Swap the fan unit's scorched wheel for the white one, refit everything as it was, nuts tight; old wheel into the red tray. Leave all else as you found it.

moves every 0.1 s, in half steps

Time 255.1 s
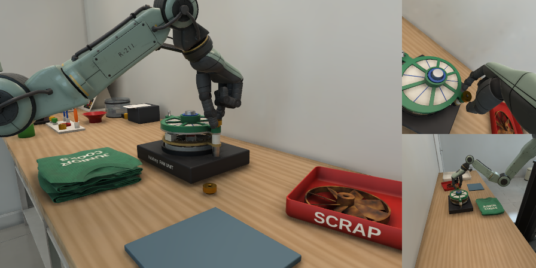C514 R509533421500600500576500565010t501535649i538575650m508553582r487550573e418516373

Rt504510500i498491499r500500502
Rt508510499i494490498m500500501
Rt508505500i495493499
Ri495495498m500500501
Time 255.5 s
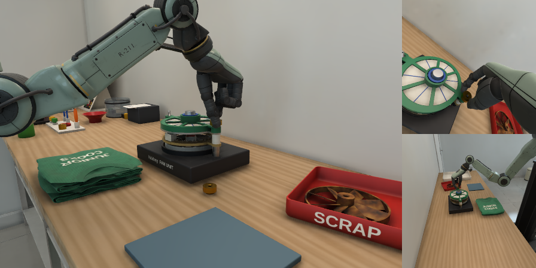C514 R509533421500600500576500565001t503542649i537569651m508554583r487550574e418516373

Rt508503500i495495498
Rt510503499i494496497m500500501
Rt512502499i493496498
Rt513503499i492496498r500500501
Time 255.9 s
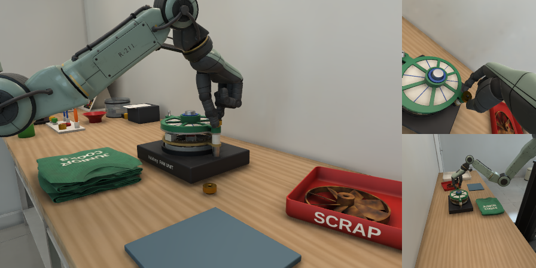C514 R509533421500600500576500565005t506539648i533573650m508554584r487550575e418516373

Rt514504499i492495498
Rt513505498i492494497
Rt512507498
Rt508507498i497493497
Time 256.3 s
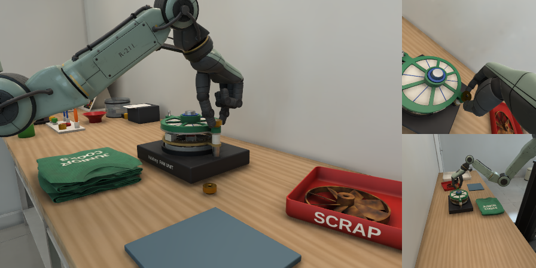C514 R510533421500600500576500565011t514535648i522577650m508554584r487550575e418516373

Rt505502499i499498499
Rt504495500i499504500
Rt505494500i500505500
hold
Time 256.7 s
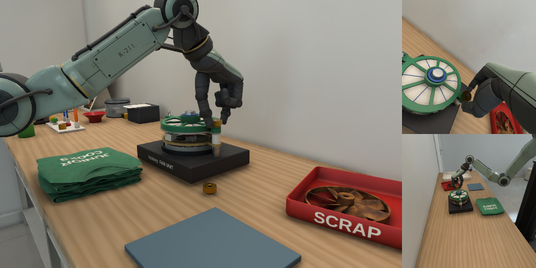C514 R509533421500600500576500565017t518531648i521580650m508554584r487550575e418516373

hold
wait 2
Rm500500501
Rt500500501i499501500m499500503r500499503
Rr500498504
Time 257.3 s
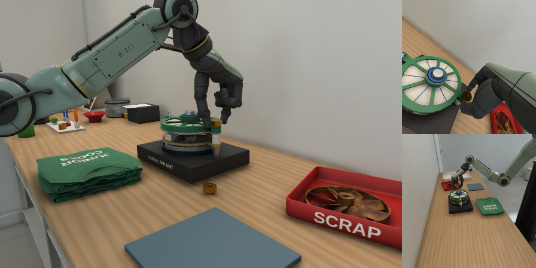C514 R509533421500600500576500565020t520528648i521582650m508553585r487550576e418516373

R500498500t500498500i499504500m500500503
R500480500m500500502
R500460500t500498500r500500501
R497440490m500499501
